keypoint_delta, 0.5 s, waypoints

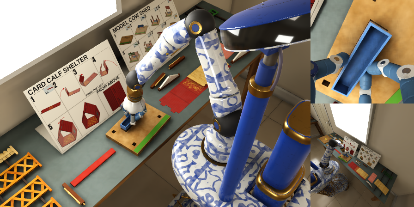R -91 1157 941, -8 99 8, 81 12 -58, 22, tips 0 -30 147, 8 11 142, -8 11 142. Base. Camera 1207, 0 75 66, 100 0 0

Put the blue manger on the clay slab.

R510511492495495509470497526t500517493i497492497m503492497 B500500500
